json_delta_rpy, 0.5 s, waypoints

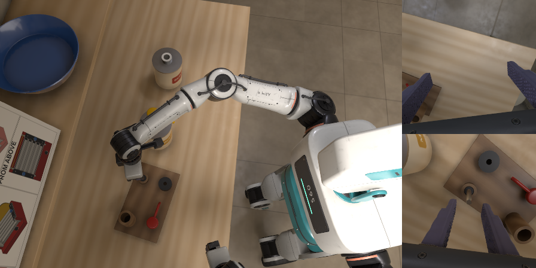R 611 -210 146, 0 0 -100, 0 100 0, 43. L 431 152 288, 0 0 -100, -8 100 0, 128. Base. Camera 510 95 1217, -11 -34 -93, -98 20 5

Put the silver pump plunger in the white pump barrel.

{"right": {"position": {"x": -0.1, "y": -0.3, "z": -30.2}, "rotation": {"roll": 0.1, "pitch": 0.0, "yaw": 0.0}, "grip": 0.31}, "left": {"position": {"x": 0.0, "y": 0.2, "z": -0.2}}}
